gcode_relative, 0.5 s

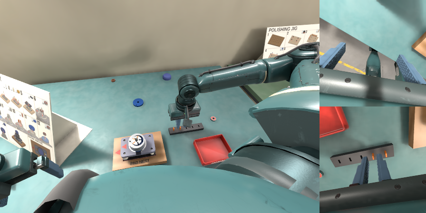R 328 -279 56, -1 -1 -100, 33 94 -2, 18. L 318 201 154, -1 0 -100, 0 -100 0, 110. Base. Head -30 48. Camera 98 -39 528, 58 -33 -74, -50 -87 0

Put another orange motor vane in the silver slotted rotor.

T1 G91 G1 X0.2 Y-0.4 Z-13.6 A0.3 B-0.3 C0.2 S18.1
